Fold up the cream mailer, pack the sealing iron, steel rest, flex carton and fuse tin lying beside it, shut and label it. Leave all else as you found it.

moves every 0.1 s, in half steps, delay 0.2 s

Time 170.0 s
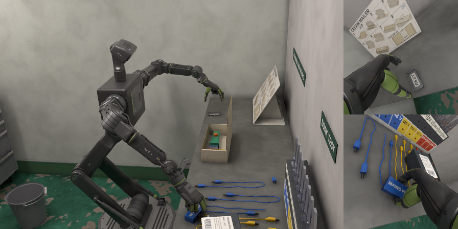C524 R504740549500600500582500443044t515516625i524576626m507575626r490540566l478539560e424648585 L551716803501600500400501507096t515509624i523397625m506398625r490460566l478461560e459666842

Rt500505499m499498499
Rt500510499i499497499m499496499r500500498l500500498
Rt501514498i499495498m500494498r500500497l501500497
hold
Rt501513498i499493499m500493498r500500497l501501497
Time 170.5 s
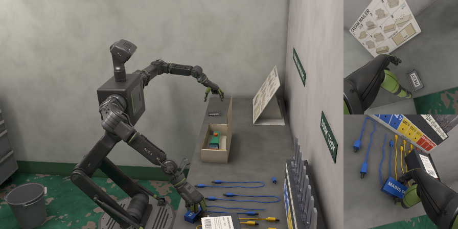C524 R504740549500600500582500443040t515517624i524572626m506572625r490540566l478539559e424648585 L551716803501600500400501507096t515509624i523397625m506398625r490460566l478461560e459666842

Rr500500497
Rl500500498
Rr500500497l500500498
hold
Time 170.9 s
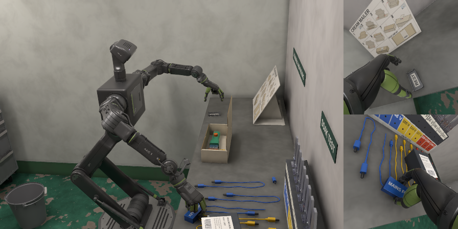C524 R504740549500600500582500443039t515518624i523572626m506572625r490540561l479540555e424648585 L551716803501600500400501507096t515509624i523397625m506398625r490460566l478461560e459666842

Rr500501497l500501498
R498496500
hold
Rr500501498l500501498
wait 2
R498486502t500512498r499502499
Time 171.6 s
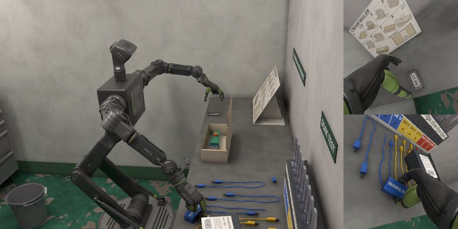C524 R504740549500600500582500443039t515518624i523572626m506572625r490541557l478541552e424648585 L551716803501600500400501507096t515509624i523397625m506398625r490460566l478461560e459666842

R498470502
R498446502
R498426502502500498500
R498416504
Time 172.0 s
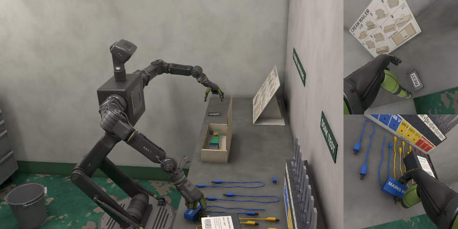C524 R503737549500600500582500443039t515518624i523572626m506572625r490543556l478542551e423647584 L551716803501600500400501507096t515509624i523397625m506398625r490460566l478461560e459666842

R498422504
R500450502500498502500
hold
R500496500500500500500
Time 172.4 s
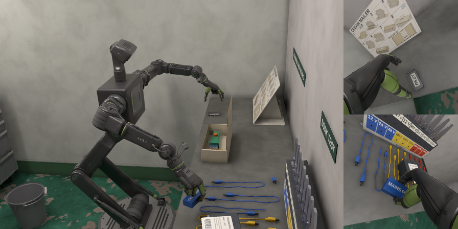C524 R503720549501600500582499443039t515518624i523572626m506572625r490543556l478542551e415643584 L551716804501600500400501507096t515509624i523397625m506398625r490460566l478461560e459666842

hold
hold
R465500530500496500500
R436502557502494502500
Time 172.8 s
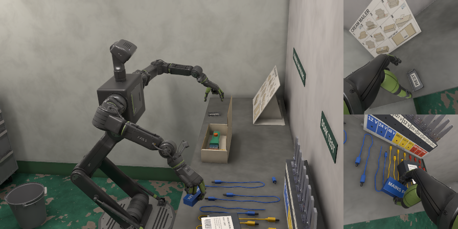C524 R504718549500600500582500443039t515518624i523572626m506572625r490543556l478542551e415643584 L551716803501600500400501507096t515509624i523397625m506398625r490460566l478461560e459666842

R446502556502494500500e414556489
R465502544502494500500e439578491
R476502537502494502500e449606495
R480502536502494502500e462640504
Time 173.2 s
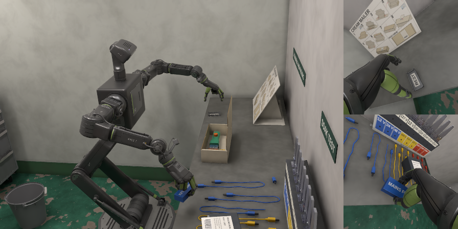C524 R493718558500600500584500446039t515518624i523572626m506572625r490543556l478542551e400649583 L550716804501600500400501507096t515509624i523397625m506398625r490460566l478461560e459666842

R478500537502494502500e473632515 Le500500502
R463500550500494502500e472604523
R456496573500492502500e465582528
R457498589500490502500e467560526
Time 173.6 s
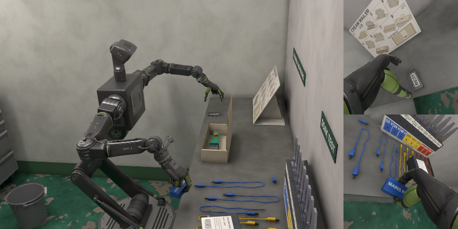C524 R488719565500600501586501449039t515518624i523572626m506572625r490543556l478542551e391677584 L551716803501600500400501507096t515509624i523397625m506398625r490460566l478461560e459666842

R470494596500490502500
R485496600502490502500
R499496601502490502500
R513494599502490504500
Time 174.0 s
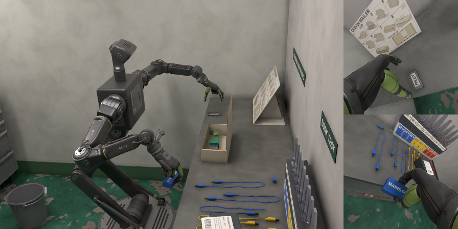C524 R480718584499600500589501455039t515518624i523572626m506572625r490543556l478542551e385691589 L551716804501600500400501507096t515509624i523397625m506398625r490460566l478461560e459666842

R524494596500490502500e543416465
R526494574500492502500e541404465
R517496544502496502500e532436480
R513496529e527486493
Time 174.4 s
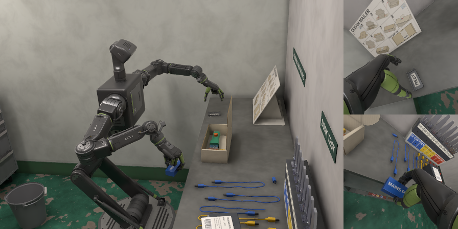C524 R482718604498600500592502461039t515518624i523572626m506572625r490543556l478542551e390682585 L551716804501600500400501507096t515509624i523397625m506398625r490460566l478461560e459666842

R513498527502498500500e528524499
R515496529502496500500e530544503
R515496529500496500500
R520496534500494500500
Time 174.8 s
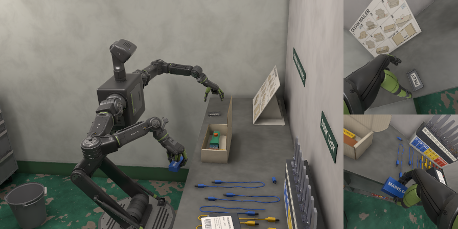C524 R486718612497600501593503463039t515518624i523572626m506572625r490543556l478542551e397677583 L551716804501600500400501507096t515509624i523397625m506398625r490460566l478461560e459666842

R534496557500492500500
R553492577500492500500
R561490584498492502500
R565490580498492502500
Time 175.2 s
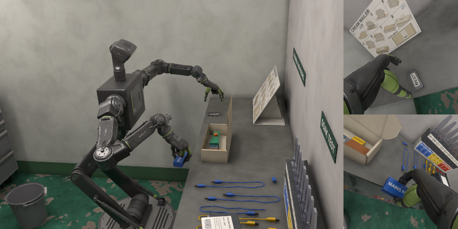C524 R492718623497600502594503467039t514518624i523572626m506572625r490543556l478542551e409691586 L551716804501600500400501507096t515509624i523397625m506398625r490460566l478461560e459666842

R566490575500494500500
R566492573500494500500
R566492569500494500500
R570492567500494498500
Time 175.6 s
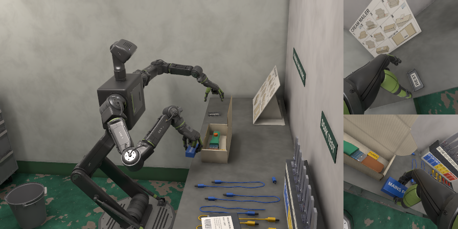C524 R507716640496600501596505471039t514518624i523572626m506572625r490543556l478542551e435702597 L551716804501600500400501507096t515509624i523397625m506398625r490460566l478461560e459666842

R572492567500494498500
R571490565500494500500
R573490563
R564492553502496498500
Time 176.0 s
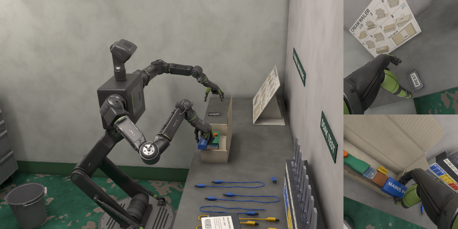C524 R523715655495600501597505475039t514518624i523572626m506572625r490543556l478542551e454703611 L551716804501600500400501507096t515509624i523397625m506398625r490460566l478461560e459666842

R533494529
R507496505
hold
hold
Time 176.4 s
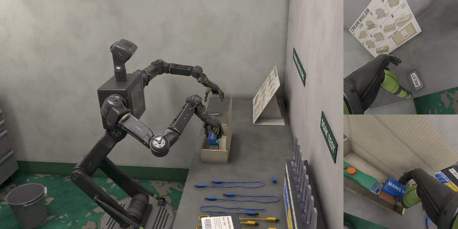C524 R535714664495600501597505478039t514518624i523572626m506572625r490543556l478542551e466700622 L551717804501600500400501507096t515509624i523397625m506398625r490460566l478461560e459666842

R498498498500500500500
hold
R498520498
R498552498
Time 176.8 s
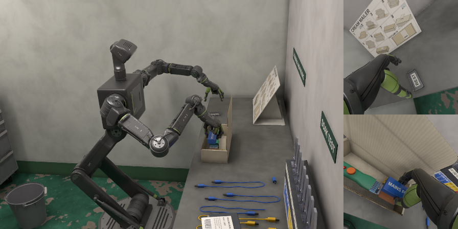C524 R534714664495600501597505478039t514518624i523572626m506572625r490543556l478542551e465700621 L551716804501600500400501507096t515509624i523397625m506398625r490460566l478461560e459666842

R498570496
R498570498e477526496
R498558498
R498540498
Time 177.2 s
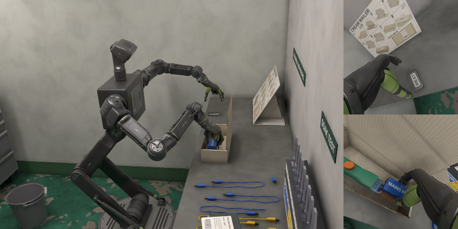C524 R535724664495600501597505478039t514518624i523572626m506572625r490543556l478542551e462705621 L551716804501600500400501507096t515509624i523397625m506398625r490460566l478461560e459666842

R498520498
R498506500
hold
hold
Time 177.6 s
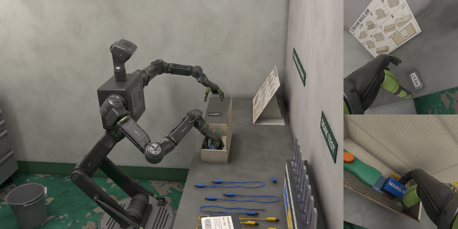C524 R535734664495600501597505478039t514518624i523571626m506572625r490543556l478542551e459708621 L551716804501600500400501507096t515509624i523397625m506398625r490460566l478461560e459666842

R498500498t502511499i500494499m500495499
Rt501505500i500497500m500498500
R496500498t500499500i500501500m500501500
Rt500498500i500503500m500503500
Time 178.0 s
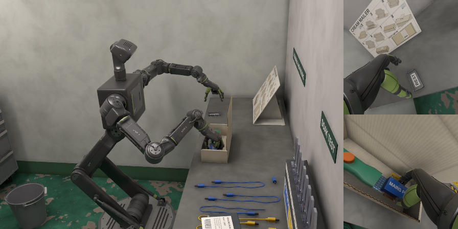C524 R535734664495600501597505478039t515517624i524571626m506572626r490543556l478542551e459708621 L551716804501600500400501507096t515509624i523397625m506398625r490460566l478461560e459666842

Rt500496500i500505500m500505500
Rt500493500i500510500m500510500r500499502l500499501
Rt500495500i500508500m500508500r500498506l501498505
Rt500498500r500499505l500499504
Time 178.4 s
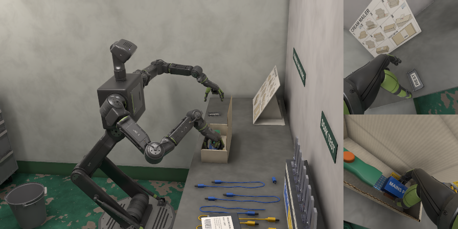C524 R534734664495600501597505478045t514515625i524574626m506575626r490543556l478542551e459709621 L551716804501600500400501507096t515509624i523397625m506398625r490460566l478461560e459666842

Rt501501500i500501500m500501500r500499503l501498504
Rr500500502l501498503
Rr500500502l501499503
R498488498r500500502
R498474498r500500502
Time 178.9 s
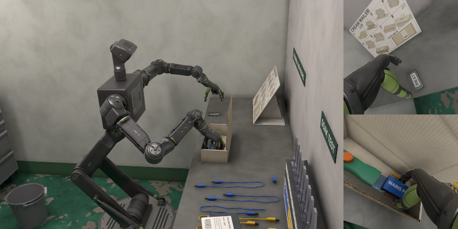C524 R534734664495600501597505478056t515511625i524582626m506582626r490541561l478539556e459709621 L551716804501600500400501507096t515509624i523397625m506398625r490460566l478461560e459666842

R498448498r500500502l500500502
R498422498r500500502
R498436500
R498472500r500499501
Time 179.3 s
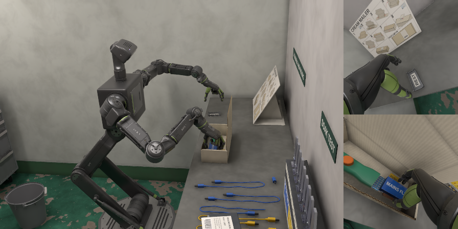C524 R534729664495600501597505478056t515511625i524582626m506582626r490541564l479539558e460706621 L551716804501600500400501507096t515509624i523397625m506398625r490460566l478461560e459666842

hold
hold
hold
R498498498
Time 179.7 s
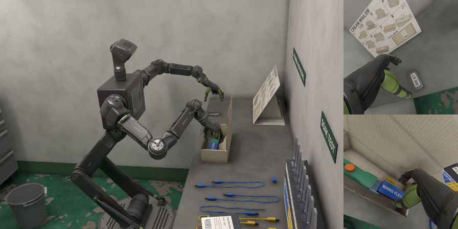C524 R534721664495600501597505478056t515511625i524582626m506582626r490540566l478539560e463703621 L551716804501600500400501507096t515509624i523397625m506398625r490460566l478461560e459666842

hold
R498498496
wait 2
R473494469500490496500
R449490437499482492500
R440486424501478490500
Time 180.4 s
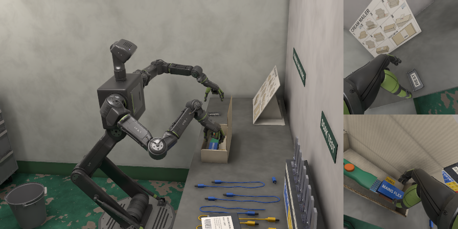C524 R534720664495600501597505478056t515511625i524582626m506582626r490540566l478539560e463703621 L551716804501600500400501507096t515509624i523397625m506398625r490460566l478461560e459666842

R438486424501478490500e415490421
R440486426501478490500 L498496498
R442488428501478492500
R442488428501478492500 L500498498
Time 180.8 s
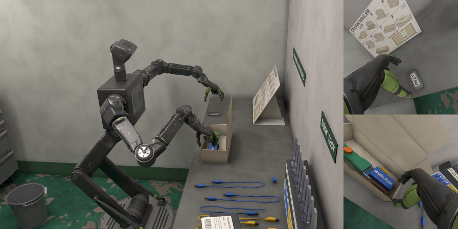C524 R523718649502600500600498493056t515511625i524582626m506582626r490540566l478539560e447703604 L551716804501600500400501507096t515509624i523397625m506398625r490460566l478461560e459666842

R442488426503478490500
R440488424503478490500
R440486424503480490500
R444486428503482490500
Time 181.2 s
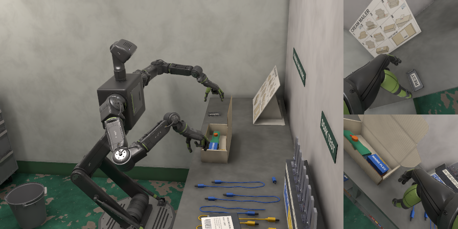C524 R510716633509600501599491511056t515511625i524582626m506582626r490540566l478539560e423697590 L551716803501600500400501507096t515509624i523397625m506398625r490460566l478461560e459666842

R449488433503482492500 L498498498
R465490452503488494500 L498520498
R486492479 L498556500
L500556502
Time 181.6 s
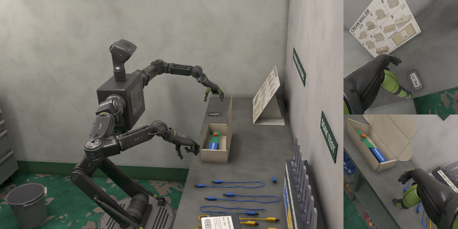C524 R499713620515599504596485525056t515511625i524582626m506582626r490540566l478539560e398674582 L551716803501600500400501507096t515509624i523397625m506398625r490460566l478461560e459666842

R502500500500500500500 L500526500
hold
hold
R498498500
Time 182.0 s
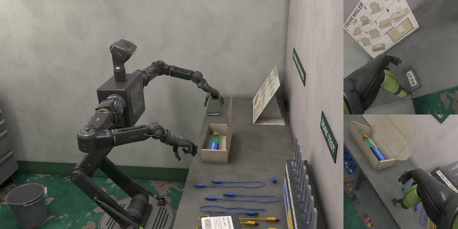C524 R496712616517598505594483529056t515511625i524582626m506582626r490540566l478539560e394666582 L551725803501600500400501507096t515509624i523397625m506398625r490460566l478461560e459667842

hold
hold
R500498502
hold
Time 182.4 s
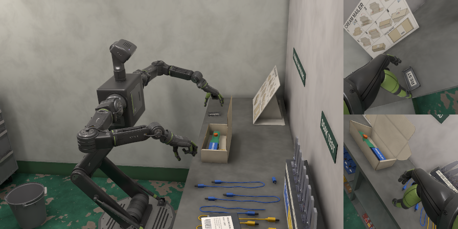C524 R496712616517598505594483529056t515511625i524582626m506582626r490540566l478539560e394666582 L551725803501600500400501507096t515509624i523397625m506398625r490460566l478461560e459667842

hold
L500502500
R498500500 L500522500500502500500
L498546498
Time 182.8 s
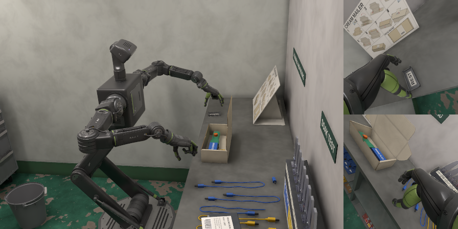C524 R497712616517598505594482529056t515511625i524582626m506582626r490540566l478539560e395667582 L551725803501600500400501507096t515509624i523397625m506398625r490460566l478461560e459667842

L498556498
L498552500
L498536500
L498520500
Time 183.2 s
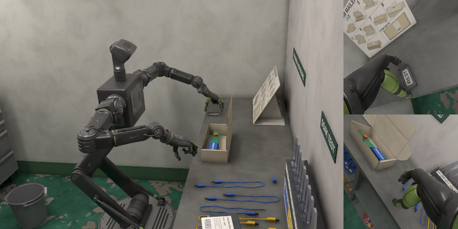C524 R496712616517598505594483529056t515511625i524582626m506582626r490540566l478539560e395666582 L551735803501600500400501508096t515509624i523397625m506398625r490460566l478461560e461669841

L500512500
L500508500
L498504498
hold
